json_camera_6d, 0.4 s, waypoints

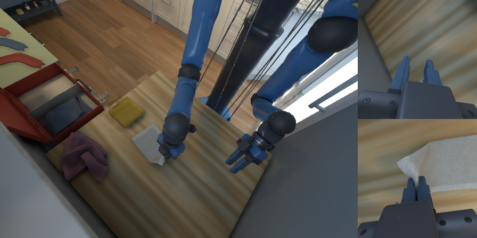R -44 141 641, -17 55 82, -70 -65 29, 7. L 196 173 588, -57 73 38, -17 -56 81, 28. Base. Camera 1483, 12 -46 -88
{"right": {"position": [-0.044, 0.141, 0.641], "rotation": [-0.689, 0.524, -0.501, -0.704, -0.648, 0.291], "gripper": 0.007}, "left": {"position": [0.196, 0.173, 0.588], "rotation": [-0.803, -0.398, -0.444, -0.169, -0.561, 0.810], "gripper": 0.028}, "base": [0.000, 0.000, 0.000]}

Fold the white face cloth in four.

{"right": {"position": [-0.050, 0.130, 0.638], "rotation": [-0.683, 0.516, -0.518, -0.715, -0.618, 0.327], "gripper": 0.005}, "left": {"position": [0.196, 0.173, 0.588], "rotation": [-0.803, -0.398, -0.443, -0.169, -0.561, 0.810], "gripper": 0.028}, "base": [0.000, 0.000, 0.000]}
